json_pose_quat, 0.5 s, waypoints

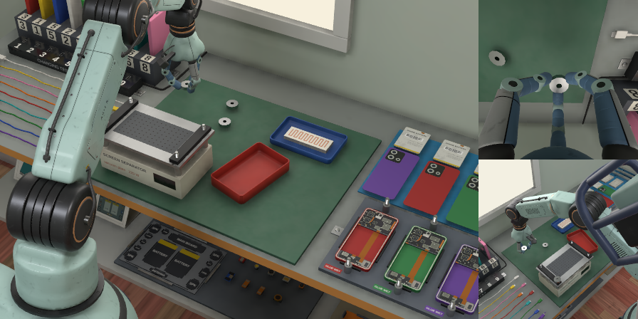R 585 156 79, 0 0 -100, 47 88 0, 24, tips 0 -19 146, 17 11 147, -18 10 147. Base. Camera -679 -787 1222, 63 40 -66, 52 -85 -2
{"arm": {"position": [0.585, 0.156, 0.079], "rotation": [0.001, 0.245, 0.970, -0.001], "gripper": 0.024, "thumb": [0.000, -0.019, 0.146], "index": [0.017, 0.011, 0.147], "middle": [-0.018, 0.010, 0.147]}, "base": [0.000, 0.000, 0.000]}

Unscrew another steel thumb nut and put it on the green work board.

{"arm": {"position": [0.605, 0.152, 0.021], "rotation": [0.005, 0.248, 0.969, 0.001], "gripper": 0.009, "thumb": [0.000, -0.016, 0.145], "index": [0.009, 0.008, 0.144], "middle": [-0.009, 0.007, 0.143]}}
